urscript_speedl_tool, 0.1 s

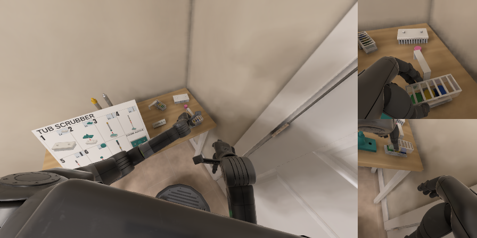R 159 527 188, 0 100 0, 21 0 98, 96, tips 15 -12 123, 21 106 124, 4 106 125, -13 107 122, -28 104 102. L 80 619 455, 53 81 26, 44 0 -90, 35, tips 15 -21 124, 24 -71 125, 6 -71 125, -10 -43 56, -22 -42 51. Base. Head 12 52. Camera 1436, 0 79 61, 100 0 0

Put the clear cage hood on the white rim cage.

speedl(in_tool([0.000, 0.000, 0.000, 0.00, 0.00, 0.00]), a=5) # right
rq_move(0) # right
set_thumb([0.000, 0.000, 0.000]) # right
set_index([0.000, 0.000, 0.000]) # right
set_middle([0.000, 0.000, 0.000]) # right
set_ring([0.000, 0.000, 0.000]) # right
set_little([0.000, 0.000, 0.000]) # right
speedl(in_tool([-0.029, -0.006, 0.029, 0.19, 0.12, 0.14]), a=5) # left
rq_move(200) # left
set_thumb([0.000, 0.000, 0.000]) # left
set_index([0.000, 0.000, 0.000]) # left
set_middle([0.000, 0.000, 0.000]) # left
set_ring([0.000, 0.000, 0.000]) # left
set_little([0.000, 0.000, 0.000]) # left
set_base([0.000, 0.000, 0.00])
set_head([0.00, 0.00])
